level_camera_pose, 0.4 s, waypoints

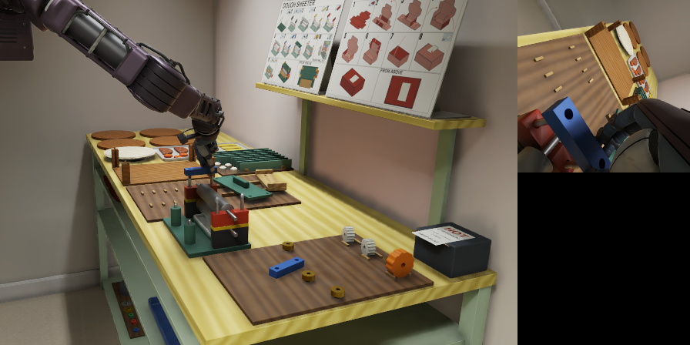R -123 337 1289, 30 94 15, -45 1 89, 18, tips 13 22 105, 20 53 106, 5 53 105, -9 36 47, -18 35 43. Base. Camera 486, 1 26 97, 100 -3 0
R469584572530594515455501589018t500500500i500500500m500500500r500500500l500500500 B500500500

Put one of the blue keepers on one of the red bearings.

R469586572530594514455501589003t502512497i499494498m500494498r500499500
